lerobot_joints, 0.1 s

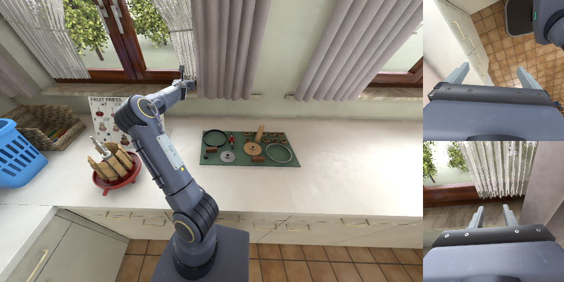R joints 19 38 -78 73 -42 -9 77, 307 -874 303, 18 -96 -21, -98 -18 0, 42. L joints -16 21 12 59 -23 109 -82, 451 161 383, -1 0 -100, -97 26 1, 110. Torso joints 583. Base. Head -78 46. Camera -11 -80 664, 14 -68 -72, -98 -21 0
{"right_j1.pos": 18.9, "right_j2.pos": 38.3, "right_j3.pos": -77.6, "right_j4.pos": 72.8, "right_j5.pos": -41.9, "right_j6.pos": -9.1, "right_j7.pos": 76.9, "right_grip.pos": 38, "left_j1.pos": -16.5, "left_j2.pos": 21.2, "left_j3.pos": 12.4, "left_j4.pos": 59.2, "left_j5.pos": -23.0, "left_j6.pos": 108.8, "left_j7.pos": -82.3, "left_grip.pos": 100, "t1.pos": 583.1, "forward.pos": 0.0, "left.pos": 0.0, "turn_left.pos": 0.0, "pan.pos": -78.0, "tilt.pos": 46.1}

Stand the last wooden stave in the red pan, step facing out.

{"right_j1.pos": 19.1, "right_j2.pos": 38.2, "right_j3.pos": -77.7, "right_j4.pos": 72.9, "right_j5.pos": -41.9, "right_j6.pos": -9.4, "right_j7.pos": 76.8, "right_grip.pos": 38, "left_j1.pos": -16.5, "left_j2.pos": 21.2, "left_j3.pos": 12.4, "left_j4.pos": 59.2, "left_j5.pos": -23.0, "left_j6.pos": 108.8, "left_j7.pos": -82.3, "left_grip.pos": 100, "t1.pos": 583.1, "forward.pos": 0.1, "left.pos": 0.0, "turn_left.pos": 0.0, "pan.pos": -78.0, "tilt.pos": 46.1}
